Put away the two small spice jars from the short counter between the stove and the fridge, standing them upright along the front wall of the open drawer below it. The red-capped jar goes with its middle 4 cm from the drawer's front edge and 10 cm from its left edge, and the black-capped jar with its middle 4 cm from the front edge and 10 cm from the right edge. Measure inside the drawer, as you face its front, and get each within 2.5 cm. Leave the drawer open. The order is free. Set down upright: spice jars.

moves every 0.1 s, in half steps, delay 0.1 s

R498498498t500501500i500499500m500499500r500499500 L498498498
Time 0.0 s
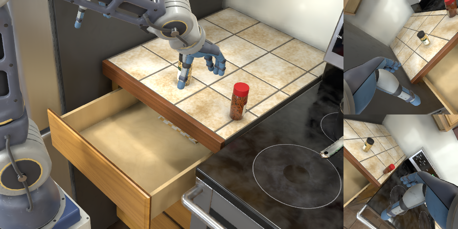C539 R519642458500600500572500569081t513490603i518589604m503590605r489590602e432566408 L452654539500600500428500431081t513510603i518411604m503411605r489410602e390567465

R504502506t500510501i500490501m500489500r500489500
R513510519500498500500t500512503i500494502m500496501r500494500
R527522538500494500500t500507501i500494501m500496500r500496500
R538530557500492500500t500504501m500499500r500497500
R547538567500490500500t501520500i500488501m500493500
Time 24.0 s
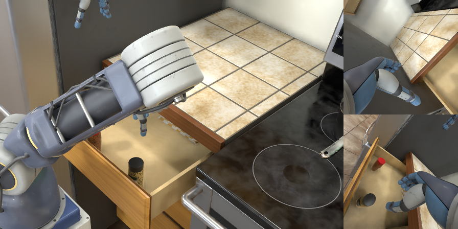C539 R487698482500600501473499596053t513506605i518572605m503572606r489572602e499597397 L452654539500600500428500431081t513510603i518411604m503411605r489410602e390566465

hold
hold
hold
hold
hold
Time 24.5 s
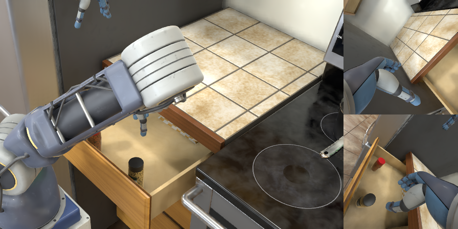C539 R487698482500600501473499596053t513506605i518572605m503572606r489572602e499597397 L452654539500600500428500431081t513510603i518411604m503411605r489410602e390566465

hold
hold
hold
hold
hold
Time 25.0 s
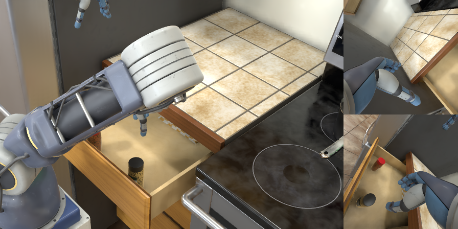C539 R487698482500600501473499596053t513506605i518572605m503572606r489572602e499597397 L452654539500600500428500431081t513510603i518411604m503411605r489410602e390566465

done
